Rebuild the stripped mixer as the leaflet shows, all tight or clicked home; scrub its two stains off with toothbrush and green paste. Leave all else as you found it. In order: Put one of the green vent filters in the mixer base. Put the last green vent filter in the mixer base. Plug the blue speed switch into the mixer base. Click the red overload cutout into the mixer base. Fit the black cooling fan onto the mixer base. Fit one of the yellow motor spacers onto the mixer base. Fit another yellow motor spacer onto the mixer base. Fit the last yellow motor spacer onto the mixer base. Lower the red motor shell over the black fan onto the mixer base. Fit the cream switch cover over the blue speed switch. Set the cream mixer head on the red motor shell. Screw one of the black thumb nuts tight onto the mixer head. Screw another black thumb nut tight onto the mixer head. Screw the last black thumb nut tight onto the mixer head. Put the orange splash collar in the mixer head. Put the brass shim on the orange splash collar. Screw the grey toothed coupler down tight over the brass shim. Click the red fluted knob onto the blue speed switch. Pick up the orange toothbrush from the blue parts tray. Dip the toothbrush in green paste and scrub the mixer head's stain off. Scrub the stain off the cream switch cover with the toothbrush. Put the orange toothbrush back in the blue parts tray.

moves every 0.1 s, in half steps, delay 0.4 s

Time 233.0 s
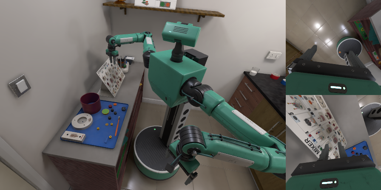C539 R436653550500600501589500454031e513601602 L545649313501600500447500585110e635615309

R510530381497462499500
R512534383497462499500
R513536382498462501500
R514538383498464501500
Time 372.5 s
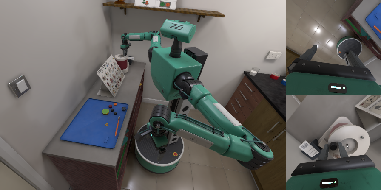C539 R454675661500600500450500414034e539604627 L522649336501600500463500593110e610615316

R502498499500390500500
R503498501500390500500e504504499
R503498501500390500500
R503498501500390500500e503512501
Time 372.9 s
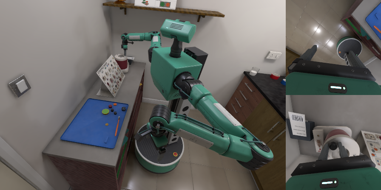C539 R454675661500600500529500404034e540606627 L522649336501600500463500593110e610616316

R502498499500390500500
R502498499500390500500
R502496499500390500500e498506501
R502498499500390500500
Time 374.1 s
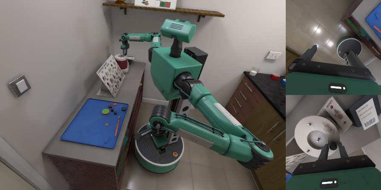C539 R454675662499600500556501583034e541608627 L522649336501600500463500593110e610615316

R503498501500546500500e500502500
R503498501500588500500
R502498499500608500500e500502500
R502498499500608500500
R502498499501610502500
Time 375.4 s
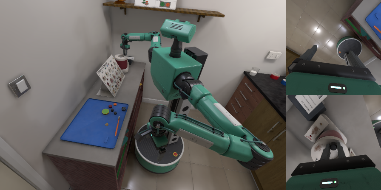C539 R454675662500600500577500436024e540606627 L522649336501600500463500593110e610615316

R502498499501610502500
R502498499501610502500e502492499
R502498499501608502500
R502498499500610500500e502496499
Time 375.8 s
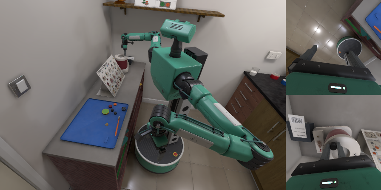C539 R454675661500600500505500400024e540606627 L522649336501600500463500593110e610615316

R502498499500610500500
R502498499500610500500e497492499
R502498499500610500500
R502498499500610500500e496496501
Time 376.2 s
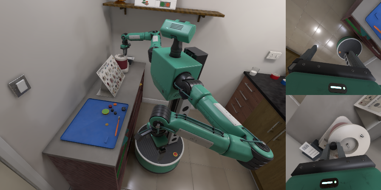C539 R454675661499600500430499429024e539604627 L522649336501600500463500593110e610615316

R502498499500610500500
R502498499500610500500e497492499
R502498499500610500500
R502498499500610500500e499492498
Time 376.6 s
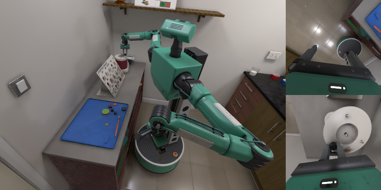C539 R454675661499600500400499493024e539602627 L522649336501600500463500593110e610615316

R502498499500610500500
R502498499500610500500e499492498
R502498499500602500500
R503498498500564500500
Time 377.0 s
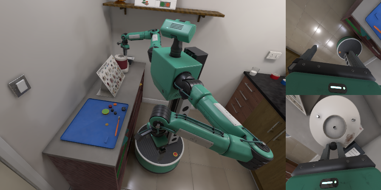C539 R454675661499600500428500569024e539600627 L522649336501600500463500593110e610616316

R503498498500524500500
hold
hold
R503498498500452500510
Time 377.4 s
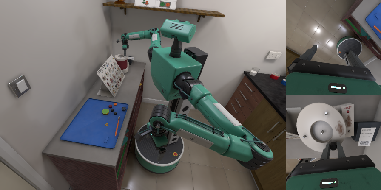C539 R454675662499600500506500600024e538598626 L522649336501600500463500593110e610615316

R503498498500406500500e504514502
R502498499500390500500
R503498501500390500500e504514502
R503498501500390500500
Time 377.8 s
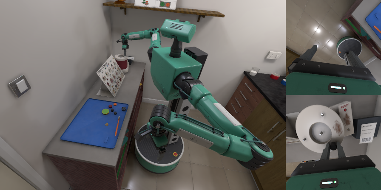C539 R454675662499600500511500599024e538597626 L522649336501600500463500593110e610615316

R503498501500390500500e503508501
R503498501500388500500
R502498499500390500500e501512502
R502498499500390500500
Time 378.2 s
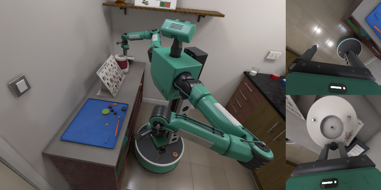C539 R454675661500600500432500573034e538600626 L522649336501600500463500593110e610615316

R503498501501390502500e506510501
R503498501501390502500
R504498499500390500500e501512502
R503498501500390500500
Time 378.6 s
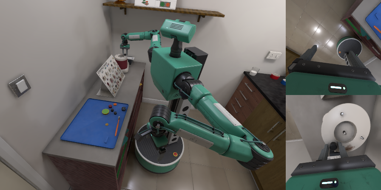C539 R454675661500600500400500499034e539602627 L522649336501600500463500593110e610615316

R502498499500390500500
R503498501502390499500e504506499
R503498501500390500500
R503498501500390500500e503508501
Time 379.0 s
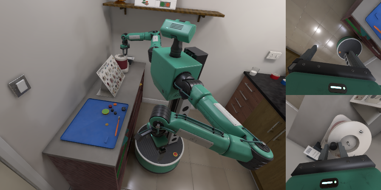C539 R454675661500600500433500425034e540604627 L522649336501600500463500593110e610616316

R502498499500390500500
R502498499500390500500e504506499
R502498499500390500500
R503498501500390500500e503512501
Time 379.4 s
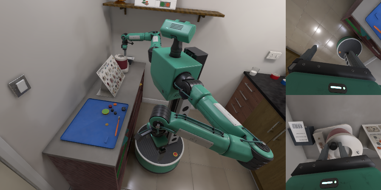C539 R454675662500600500510500400034e540605627 L522649336501600500463500593110e610615316

R503496501500390500500
R503498501500390500500
R502498499500390500500e498508501
R502498499500390500500
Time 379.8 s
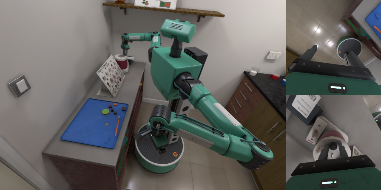C539 R454675661499600500580501440034e540606627 L522649336501600500463500593110e610616316

R502498499500390500500
R503498501500390500500e500502500
R502498499500398500500
R502498499500436500500e500504500
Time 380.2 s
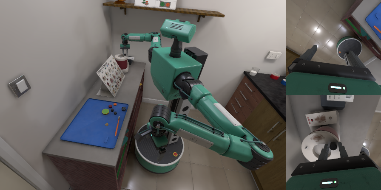C539 R454675661499600500598501519034e540608627 L522649336501600500463500593110e610615316

R503498501500476500500
hold
hold
hold
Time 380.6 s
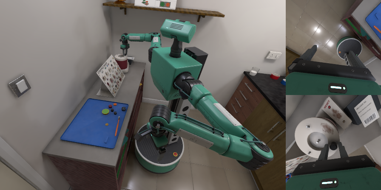C539 R454675661499600500558501581034e540608627 L522649336501600500463500593110e610616316

hold
R503498498500548500466e498502501
R503498498500594500500
R503498501500608500500e502494499
R502498499500608500500
R503498501500610500500e500500500
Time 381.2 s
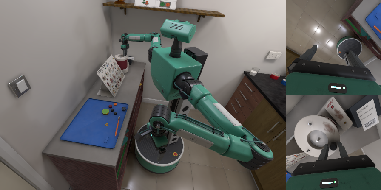C539 R454675662499600500554501584034e540609627 L522649336501600500463500593110e610615316

R503498501500612500500
R503498501500612500500e502494499
R503498501500610500500
R503498501500610500500e502496499
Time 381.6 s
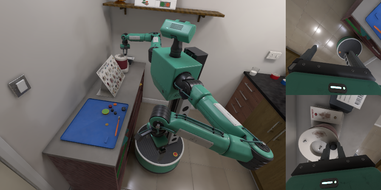C539 R454675661499600500597501524024e540608627 L522649336501600500463500593110e610615316

R503498501500610500500
R503498501500610500500e502496499
R503498501500610500500
R503498501500610500500e502498499
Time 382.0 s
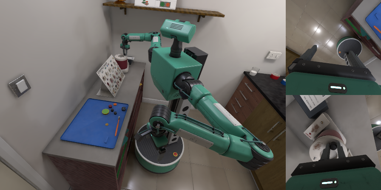C539 R454675661499600500588501453024e540606627 L522649336501600500463500593110e610615316

R504498499500610500500
R503498498500610500500
R503498498500610500500e502494499
R503498498500610500500
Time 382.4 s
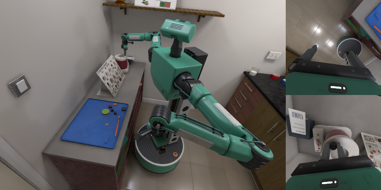C539 R454675661500600500515500401024e540605627 L522649336501600500463500593110e610616316

R503498498500610500500
R503498498500612500500e502496499
R503498498500610500500
R503498498500610500500
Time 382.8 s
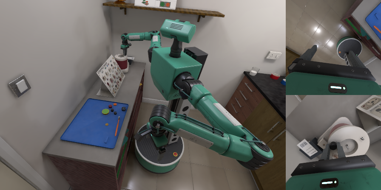C539 R454675662500600500437500422024e539604627 L522649336501600500463500593110e610615316

R503498498500610500500e499490498
R502498499500610500500
R502498499500610500500e497494499
R502498499500610500500
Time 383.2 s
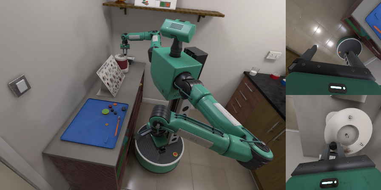C539 R454675662500600500401500484024e539603627 L522649336501600500463500593110e610616316

R502498499500610500500e499490498
R502498499500612500500
R502498499500604500500e499492498
R502498499500564500500
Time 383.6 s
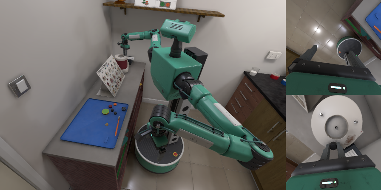C539 R454675662500600500428500569024e538600627 L522649336501600500463500593110e610615316

hold
R502498499500504500500
hold
hold
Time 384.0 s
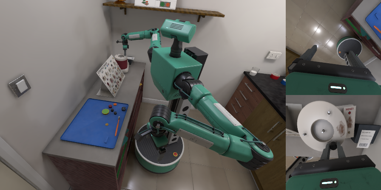C539 R454675662499600500501500600024e538598626 L522649336501600500463500593110e610616316

R502498499500452500510
R502498499500404500500e501510502
R502498499500388500500
R503498501501388502500e504512502
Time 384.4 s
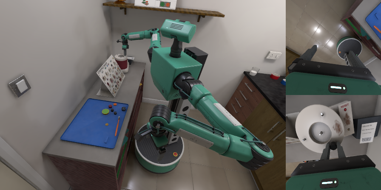C539 R454675662499600500511500599024e538598626 L522649336501600500463500593110e610615316

R503498501501388502500
R503498501500386500500e501512502
R503498501502388499500
R502498499500388500500e503510501
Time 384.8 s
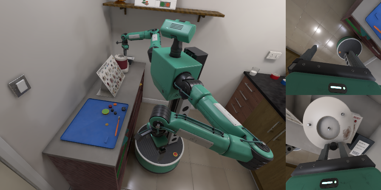C539 R454675661500600500448500585034e538599626 L522649336501600500463500593110e610615316

R502498499500388500500
R503498501500386500500e503510501
R503498501501386502500
R503498501501388502500e506510501
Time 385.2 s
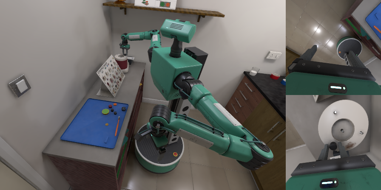C539 R454675661500600500401500517034e539601627 L522649336501600500463500593110e610616316

R504498499500388500500
R502498499500388500500e503512501
R502498499500388500500
R502498499500386500500
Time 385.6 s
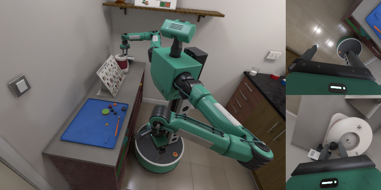C539 R454675662499600500422500437034e539603627 L522649336501600500463500593110e610615316

R503498501500388500500e504506499
R503498501500388500500
R503498501500388500500e504506499
R502498499500386500500
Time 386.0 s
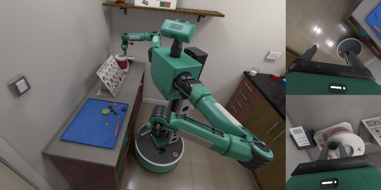C539 R454675661499600500495500400034e540605627 L522649336501600500463500593110e610615316

R502498499500388500500e504508499
R502498499500396500500
R503498501500434500500
R503498501500476500500
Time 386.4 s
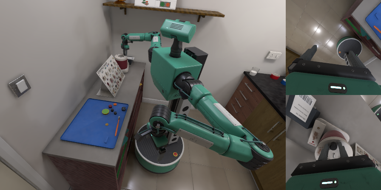C539 R454675661499600500572500431034e540606627 L522649336501600500463500593110e610616316

hold
hold
hold
hold
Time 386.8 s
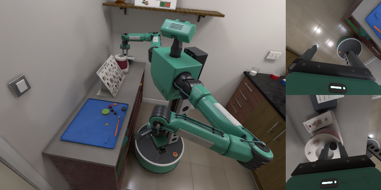C539 R454675661499600500599501484034e540607627 L522649336501600500463500593110e610616316

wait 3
R503496501501548502466e503506501
R503498501501594502500
R504498499500610500500
R504498499500612500500e502494499
R504498499498612501500
R503498501498612501500e502496499
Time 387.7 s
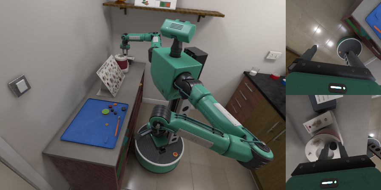C539 R454675662499600500596501471034e540607627 L522649336501600500463500593110e610616316

R503498501500614500500
R503498501500614500500e496496501
R503498501500612500500
R503498501500612500500e497494499
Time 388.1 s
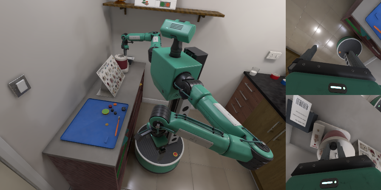C539 R454675662499600500543501410024e540606627 L522649336501600500463500593110e610615316

R503498501500612500500
R503498501500612500500e497494499
R503498501498614501500
R503498501499612503500e500494500
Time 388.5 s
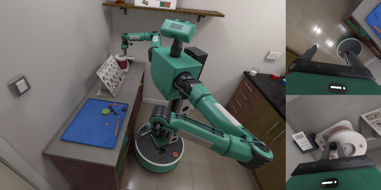C539 R454675661500600500460500408024e540605627 L522649336501600500463500593110e610616316

R503498501501612502500
R503498501501612502500e502494499
R503498501501614502500
R504498499501614502500e502492499
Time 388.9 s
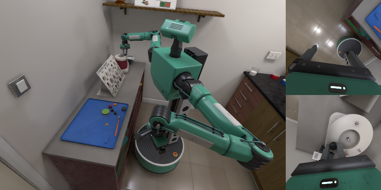C539 R454675661500600500405500469024e539603627 L522649336501600500463500593110e610615316

R504498499501612502500
R504498499501612502500e497490499
R504498499500614500500
R502498499500490500500e500502500
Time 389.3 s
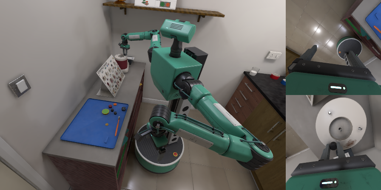C539 R454675661500600500414500551024e539601627 L522649336501600500463500593110e610616316

Re503506501
hold
hold
hold
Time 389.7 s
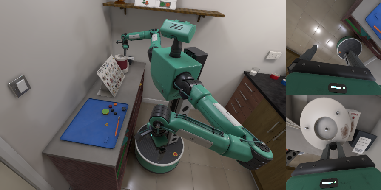C539 R454675662500600500480500598024e538599626 L522649336501600500463500593110e610616316

R502498499500514500500
R502498499500530500500
R502498499500538500500
R502498499501540502500
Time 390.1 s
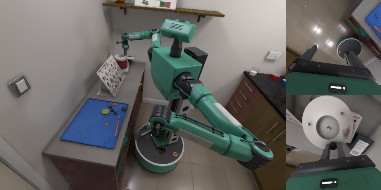C539 R454675662500600500457500590024e538599626 L522649336501600500463500593110e610616316

R503498501501540502500e504500499
R504498499500540500500
R504498499498540501500
R503498498500538500500
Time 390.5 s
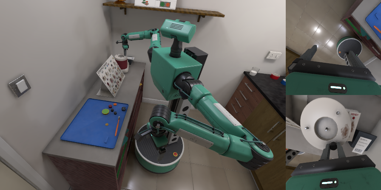C539 R454675661500600500472500596024e538598626 L522649336501600500463500593110e610616316

R503498498500526500500
R502498499
hold
hold
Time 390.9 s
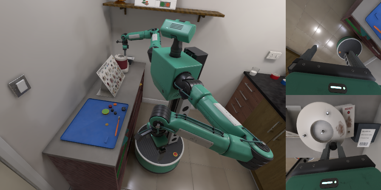C539 R454675662499600500499500600025e538598626 L522649336501600500463500593110e610616316

R504498499500500500512
hold
hold
hold
